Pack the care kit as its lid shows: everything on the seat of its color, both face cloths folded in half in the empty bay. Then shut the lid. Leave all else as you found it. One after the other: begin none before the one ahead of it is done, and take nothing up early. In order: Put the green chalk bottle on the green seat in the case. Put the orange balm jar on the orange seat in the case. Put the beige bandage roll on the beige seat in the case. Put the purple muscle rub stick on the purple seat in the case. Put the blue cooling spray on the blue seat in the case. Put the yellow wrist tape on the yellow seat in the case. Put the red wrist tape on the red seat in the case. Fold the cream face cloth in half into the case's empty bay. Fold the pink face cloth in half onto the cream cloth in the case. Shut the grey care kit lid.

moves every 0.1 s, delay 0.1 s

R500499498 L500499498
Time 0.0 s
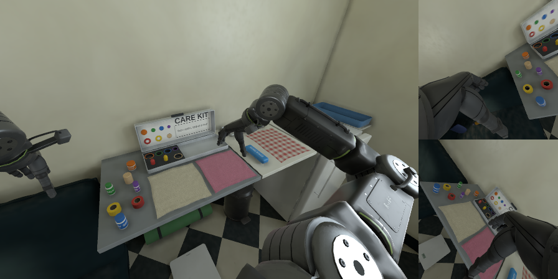C533 R518579359500600499425501567081t513490603i518589604m503590605r489590602l476588586e595568313 L406572315500600500575500434081t513510603i518411604m503410605r489410602l476412586e405520225 E452533

R500501498 L500502498
R500507498e500508501 L500508498e500509501
R500517499e500517500 L500517498e500518501
R500526499e500525500 L500526498e500526501
R500532499e501529499 L500531499e500530502
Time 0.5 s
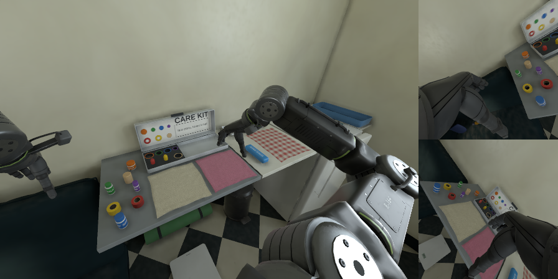C533 R518579359500600499425501567081t513490603i518589604m503590605r489590602l476588586e595569313 L406572315500600500575500434081t513510603i518411604m503410605r489410602l476412586e405521226 E452532

R500532498e501529499 L500532499e500531502
R500530498e500530499 L500530499e500531501
R500529498e500529500 L500529498e500530501
R500527498e500529501 L500528498e500529501
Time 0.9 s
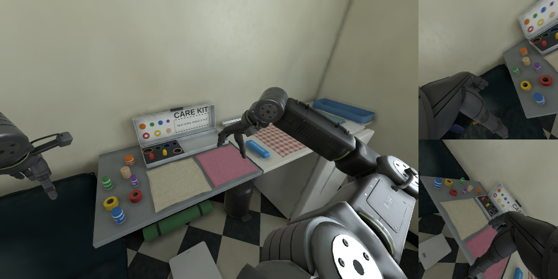C533 R518581359500600499425501567081t513490603i518589604m503590605r489590602l476588586e595568312 L406573315500600500575500434081t513510603i518411604m503410605r489410602l476412586e405521226 E452533

R500526498e499528501 L500527498e500528501
R500521499e499526502 L500522498e501526500
R500514499e498519503 L501514498e502519500
hold
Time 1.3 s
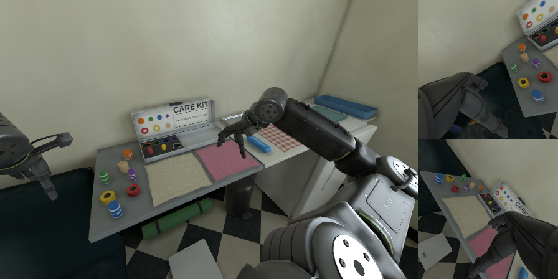C533 R518580359500600499425500567081t513490603i518589604m503590605r489590602l476588586e595568313 L405574315500600500575500434081t513510603i518411604m503410605r489410602l476412586e405521226 E452533

hold
hold
hold
hold
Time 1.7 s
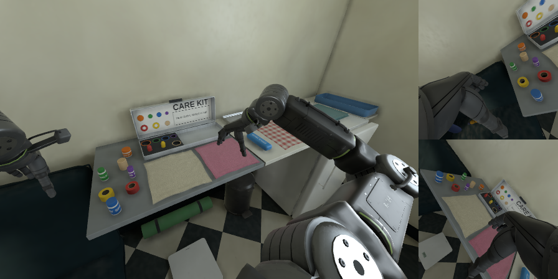C533 R518579359500600499425501567081t513490603i518589604m503590605r489590602l476588586e595568313 L406572315500600500575500434081t513510603i518411604m503410605r489410602l476412586e405520225 E452533

B501499499
B503494495
B506485489
L501500501 B510475483
R503501502 B514466476
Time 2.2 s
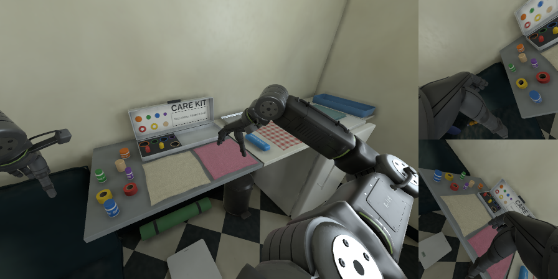C533 R518578360500600499425500567081t513490603i518589604m503590605r489590602l476588586e595568315 L406572316500600500575500434081t513510603i518411604m503410605r489410602l476412586e406520227 E452533

B517458470
B519451465
B521445462
B523441458
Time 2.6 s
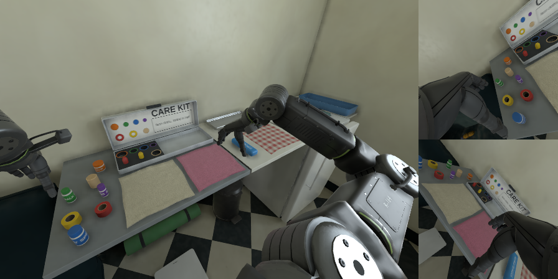C533 R518579360500600499425501567081t513490603i518589604m503590605r489590602l476588586e597568315 L406572316500600500575500434081t513510603i518411604m503410605r489410602l476412586e407520230 E452533

B524437456
B525435454
B525435454
B525436455
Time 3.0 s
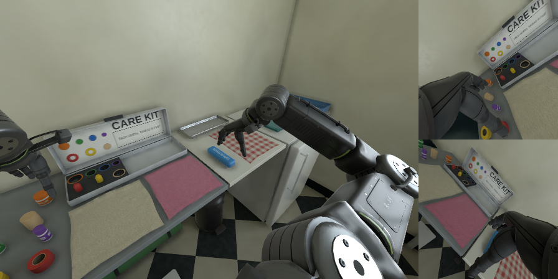C533 R518579359500600499425501567081t513490603i518589604m503590605r489590602l476588586e595568313 L406572316500600500575500434081t513510603i518411604m503410605r489410602l476412586e406520226 E452533

B524439457
B522442459
B520448463
B518454467
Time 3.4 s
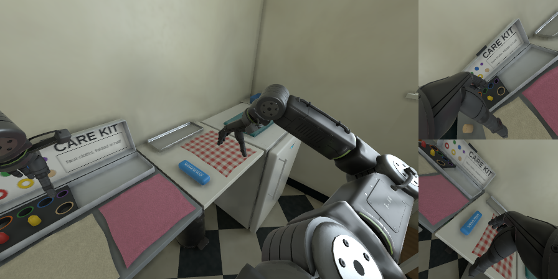C533 R518579359500600499425501567081t513490603i518589604m503590605r489590602l476588586e595568312 L406572315500600500575500434081t513510603i518411604m503410605r489410602l476412586e405520225 E452533

B516462472
B513469478
B509478485
B505488492
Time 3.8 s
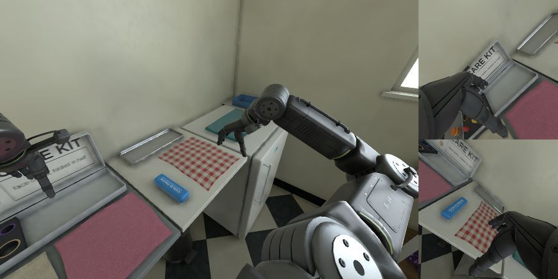C533 R517579358500600499425501567081t513490603i518589604m503590605r489590602l476588586e594568312 L405572315500600500575500434081t513510603i518411604m503410605r489410602l476412586e404520224 E452533

hold
hold
hold
hold
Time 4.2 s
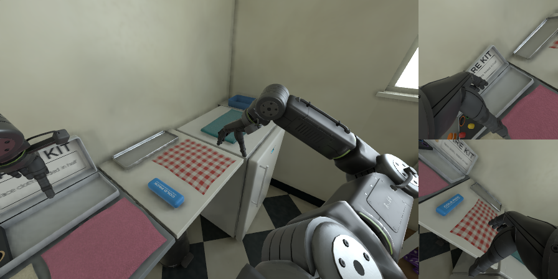C533 R517579358500600499425501567081t513490603i518589604m503590605r489590602l476588586e594568312 L405572315500600500575500434081t513510603i518411604m503410605r489410602l476412586e404520224 E452533

hold
hold
hold
hold
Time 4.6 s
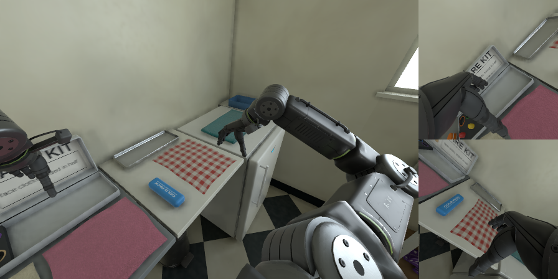C533 R518579359500600499425501567081t513490603i518589604m503590605r489590602l476588586e595568313 L406572315500600500575500434081t513510603i518411604m503410605r489410602l476412586e405520225 E452533

hold
hold
hold
E501500
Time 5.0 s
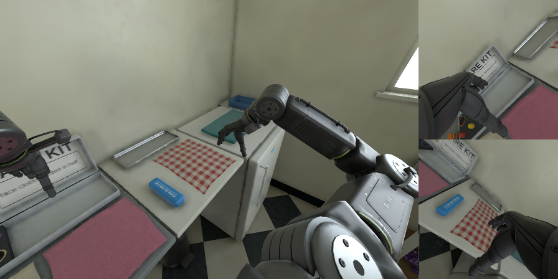C533 R518579359500600499425501567081t513490603i518589604m503590605r489590602l476588586e595568313 L406572315500600500575500434081t513510603i518411604m503410605r489410602l476412586e405520226 E452533

E514503
E540508
E574516
E608523
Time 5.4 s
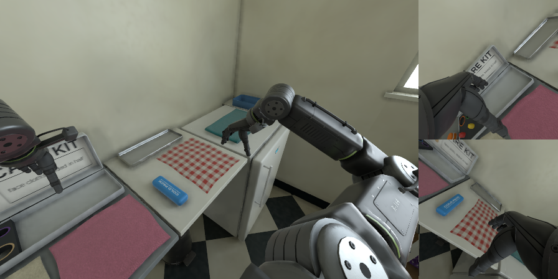C533 R521579359500600499427501568081t513490603i518589604m503590605r489590602l476588586e597568311 L408572318500600500573500432081t513510603i518411604m503410605r489410602l476412586e405520228 E453533

E633528
E647531
E648531
E636529
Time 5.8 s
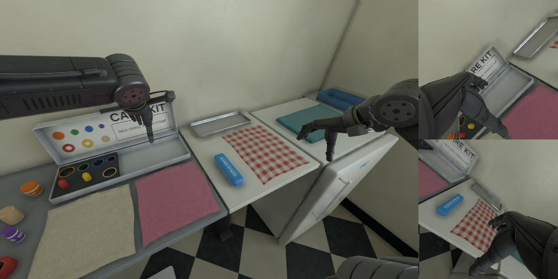C540 R583576332499600499470501596081t513490603i518589604m503590605r489590602l476588586e625565253 L464569353500600500530500405081t513510603i518411604m503410605r489410602l476412586e417517276 E483539

E612524
E577516
hold
hold
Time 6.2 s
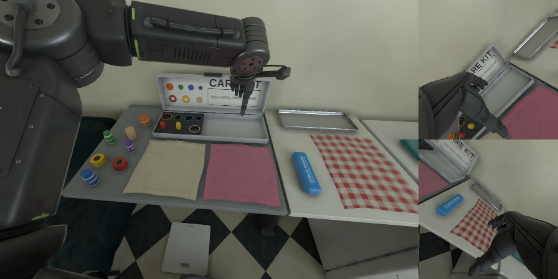C546 R623574280499600500521501598081t513490603i518589604m503590605r489590602l476588586e621563190 L529567356500600500480500402081t513510603i518411604m503410605r489410602l476412586e451515311 E512545

hold
hold
hold
hold
hold
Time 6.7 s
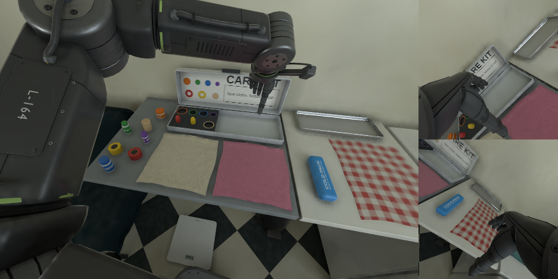C547 R626574272499600500527501596081t513490603i518589604m503590605r489590602l476588586e618563183 L537567354500600500473500404081t513510603i518411604m503410605r489410602l476412586e456515314 E516546

hold
Li501500500r500507501l500501501
Lm501500500r500532497l501517506
Li502500500m502500500r501553476l505544499
Lr502545460l506552476
Lr501521460l504533460
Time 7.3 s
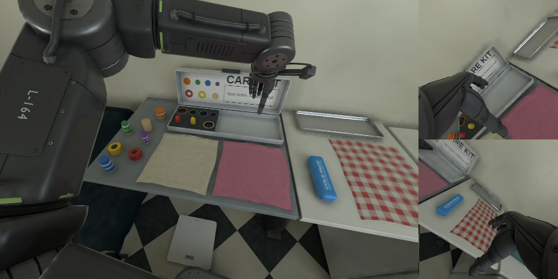C547 R626574272499600500527501596081t513490603i518589604m503590605r489590602l476588586e618563183 L537567354500600500473500404081t513510603i519411604m504410605r490446597l478434592e456515314 E516546

Ll501509469
Lr500500494l500499485
Lr500500498
Lr500500498
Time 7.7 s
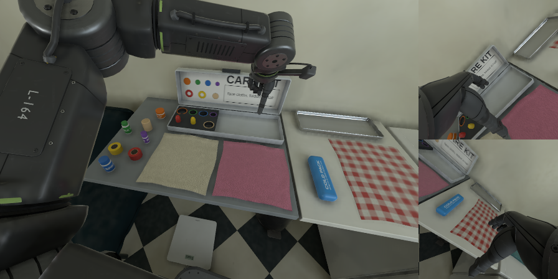C547 R626574272499600500527501596081t513490603i518589604m503590605r489590602l476588586e618563183 L537567354500600500473500404081t513511603i520411604m505410605r491467558l482467552e456515315 E516546

L500501499499502499500
L501503498497504497500e495512507
L502505498494507494500e489524513
L502506499491509490500e483535518
L498507503490511487500e476547521
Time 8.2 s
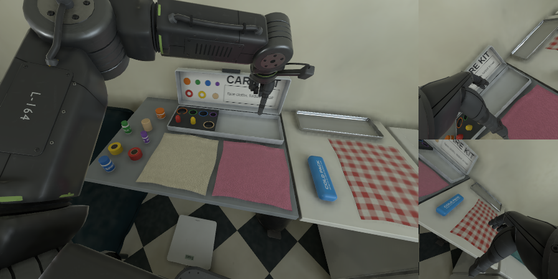C546 R626574272499600500527501596081t513490603i518589604m503590605r489590602l476588586e618563183 L538568353502600497470498405081t513511603i520411604m505410605r491467556l482467550e455518316 E516546

L492507510490512484500e469557521
L481508520491511481500e462567518
L466509532493508479500e455574512
L447513544496503479500e448579504
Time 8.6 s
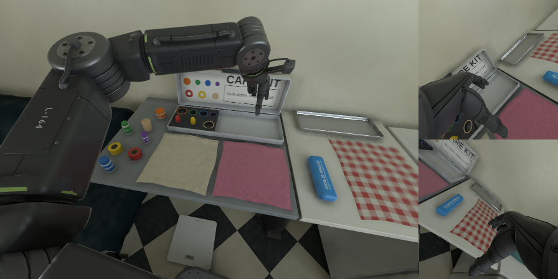C547 R626574272499600500527501596081t513490603i518589604m503590605r489590602l476588586e618563183 L537570355517597485457493410081t513511603i520411604m505410605r491467556l482467550e446534323 E516546

L426518554500498480500e442579493
L404526560503493484500e439577482
L382532561507489489500e435571470
L364537556510485496500e435561461
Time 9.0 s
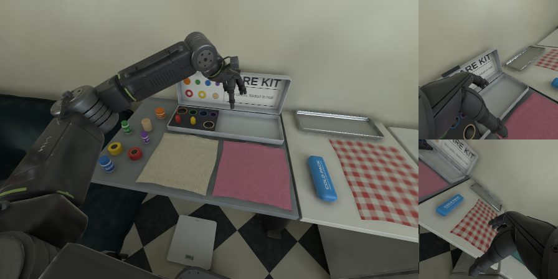C547 R626574272499600500527501596081t513490603i518589604m503590605r489590602l476588586e618562182 L523574368535592482455500411081t513511603i520411604m505410605r491467556l482467550e428559322 E516546

L351538547513483502500e435549453
L345534534514482509500e439537449
L347527521514483515500e444523449
L356517510513485519500e451510452
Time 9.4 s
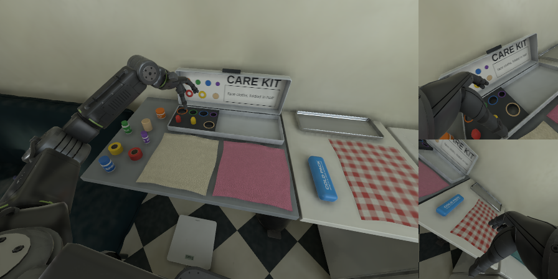C547 R626574272499600500527501596081t513490603i518589604m503590605r489590602l476588586e619562182 L475586387541591500471513405081t513511603i520411604m505410605r491467556l482467550e408576308 E516546

L371507501512487521500e458501457
L389499496510490521500e466495463
L411494493508492519500e473491470
L433491493506494516500e481492478
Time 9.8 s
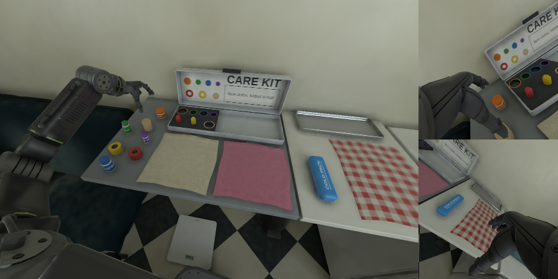C546 R626574272499600500527501596081t513490603i518589604m503590605r489590602l476588586e619562183 L431591390520596518482522404081t513511603i520411604m505410605r491467556l482467550e394578293 E516546

L456492494504496512500e488494486
L476495496
L489497497
hold
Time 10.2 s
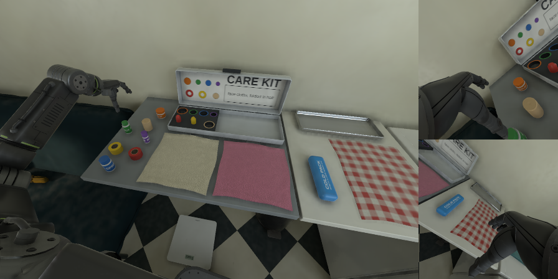C546 R626574272499600500527501596081t513490603i518589604m503590605r489590602l476588586e619562183 L413588388505597524484524404081t513511603i520411604m505410605r491467556l482467550e389576287 E516546

L499499499
hold
hold
L499505498499500500500t500496501i500507501m500504500
L497510497498500501500t500491501i500512501m500510500
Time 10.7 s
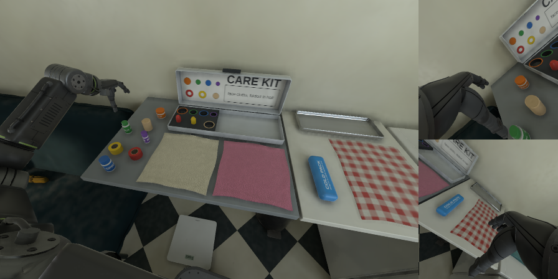C546 R626573272499600500527501596081t513490603i518589604m503590605r489590602l476588586e619562183 L412588388504597524484524404081t513511603i520411604m505410605r491467556l482467550e388576287 E516546

L496515497496500501500t500489501i500514500m500512500
L495516497496500501500t500487500i500511500m500512500
L495517497495500501500t500488500i500512500m500512500
L495516497496500501500t500488500i500511500m500512500
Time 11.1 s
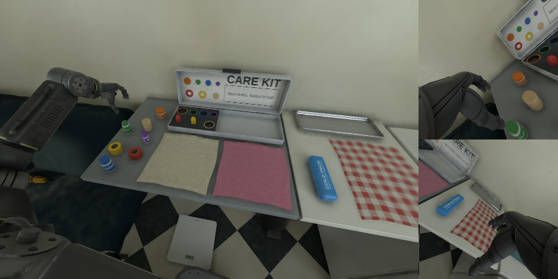C546 R626573272499600500527501596081t513490603i518589604m503590605r489590602l476588586e619562183 L411592387503598520484521404061t513498605i520427605m505423605r491467556l482467550e388576287 E516546

L495517497496500501500t500494500i500505500m500510500
L495517497496500501500t500496500i500503500m500505500
L496517497495500501500t500497500m500503500
L496517497495500501500t500496500
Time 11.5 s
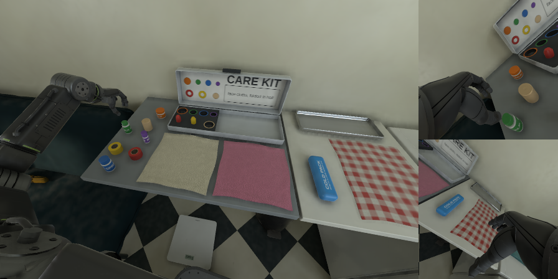C546 R626574272499600500527501596081t513490603i518589604m503590605r489590602l476588586e619562183 L409598386502599516483516403040t513488605i520436605m505436605r491467556l482467550e388577287 E516546

L495517497495500501500t500498500i500502500m500502500
L495517497496500501500t500492499i500505499m500505499r500499498l500500498
L495517496496500500500t500499500i500499500m501500500r500499500l501500500
L496516497496500500500i500498500m500498500
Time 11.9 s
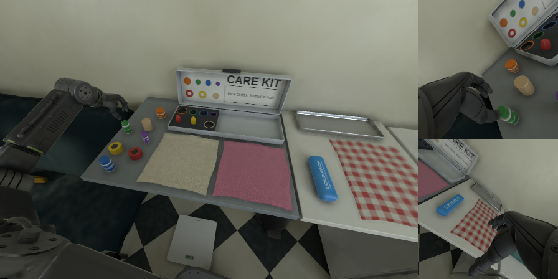C547 R626574272499600500527501596081t513490603i518589604m503590605r489590602l476588586e619562183 L408603386501599511483511402032t513484604i520439605m505439605r491466555l482467550e389578287 E516546

L497511497l500500501
hold
hold
hold
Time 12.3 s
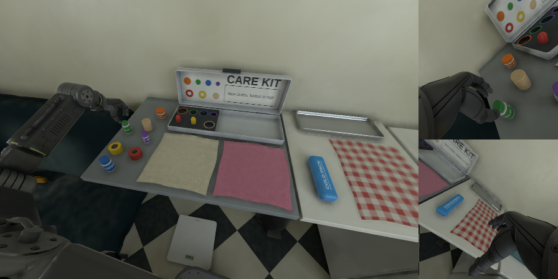C547 R626573272499600500527501596081t513490603i518589604m503590605r489590602l476588586e619562183 L407608385502600507483507402034t513484605i520437605m505437605r491466556l482467550e390579287 E516546

hold
hold
hold
L499498499
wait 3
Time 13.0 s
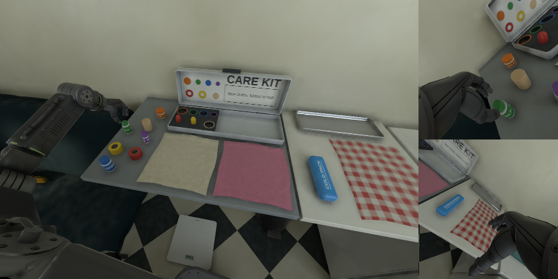C546 R626573272499600500527501596081t513490603i518589604m503590605r489590602l476588586e619562183 L407608385501600507483507402034t513484605i520437605m505437605r491466556l482467550e389579287 E516546

hold
L500507498
L500515498t500496500i500502500m500503500
L500521498t500491500i500508500m500508500
L500520499t500498500i500504500m500504500
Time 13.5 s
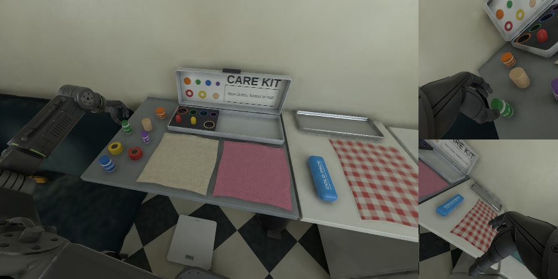C546 R626574272499600500527501596081t513490603i518589604m503590605r489590602l476588586e619562183 L407610385501600507483507402031t513482605i520439605m505439605r491466556l482467550e389580286 E516546

L500514499t500494499i500502500m500502500r500500499l501500499
Lt500498500i500502500m500502500l501500500
Lt500496500i500504500m500505500
Lt500502500i500505500m500505500
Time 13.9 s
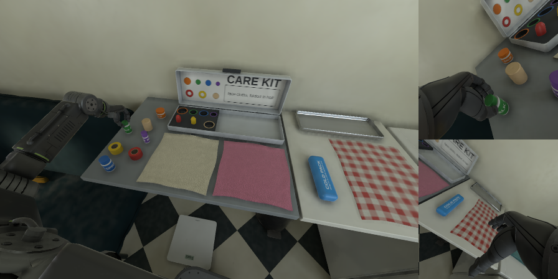C546 R626573272499600500527501596081t513490603i518589604m503590605r489590602l476588586e619562183 L407615385501600507483507402021t513477604i520443605m505443605r491466555l482467550e390582286 E516546

Lt500499500i500501500m500501500
Lt501492498i500501499m500503498l500500499
L500494499t501485496i499503499m500504498r500500497l500500498
L500482499t501488497m500505498
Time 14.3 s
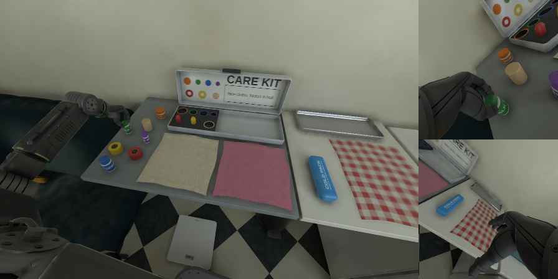C546 R626574272499600500527501596081t513490603i518589604m503590605r489590602l476588586e619562183 L407615385501600507483507402020t513477604i520445605m505444606r491466555l482467550e390582286 E516546

L501465500t501489497i499505499m500507497l501500498
L503449500t501489497i499507498m500509497r500500498l501500498
L515448505t501487496r500500498
L535461513t501486496i499507498m499509496r500500498l500500498
